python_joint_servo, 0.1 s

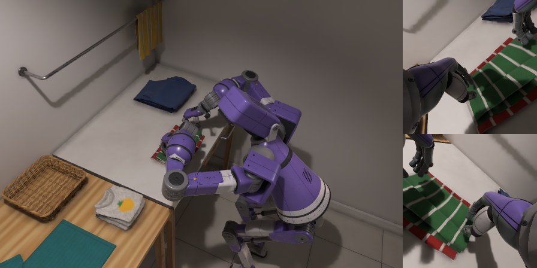R joints 133 49 -87 126 64 -81 71, 507 -103 886, -2 0 -100, 99 15 -2, 19, tips 15 30 124, 22 64 126, 4 63 125, -13 64 121. L joints 134 45 -89 123 65 -81 73, 515 88 886, -2 0 -100, -99 14 2, 18, tips 15 -30 124, 21 -63 125, 4 -63 125, -13 -64 121. Torso joints 265. Base. Camera -20 1036 2032, 27 -67 -69, -90 -42 5
right.servo_j([2.318, 0.849, -1.524, 2.199, 1.120, -1.410, 1.239])
right.gripper.move(0.019)
right.move_thumb(0.015, 0.030, 0.124)
right.move_index(0.022, 0.064, 0.126)
right.move_middle(0.004, 0.063, 0.125)
right.move_ring(-0.013, 0.064, 0.121)
left.servo_j([2.342, 0.785, -1.553, 2.151, 1.126, -1.412, 1.266])
left.gripper.move(0.018)
left.move_thumb(0.015, -0.030, 0.124)
left.move_index(0.021, -0.063, 0.125)
left.move_middle(0.004, -0.063, 0.125)
left.move_ring(-0.013, -0.064, 0.121)
torso.move(0.265)
base.move(0.000, 0.000, 0.000)

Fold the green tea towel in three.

right.servo_j([2.311, 0.838, -1.526, 2.183, 1.149, -1.423, 1.237])
right.gripper.move(0.026)
right.move_thumb(0.015, 0.027, 0.124)
right.move_index(0.021, 0.067, 0.126)
right.move_middle(0.004, 0.066, 0.125)
right.move_ring(-0.013, 0.067, 0.121)
left.servo_j([2.332, 0.778, -1.555, 2.130, 1.149, -1.408, 1.251])
left.gripper.move(0.025)
left.move_thumb(0.015, -0.027, 0.124)
left.move_index(0.021, -0.066, 0.125)
left.move_middle(0.004, -0.066, 0.125)
left.move_ring(-0.013, -0.067, 0.121)
torso.move(0.266)
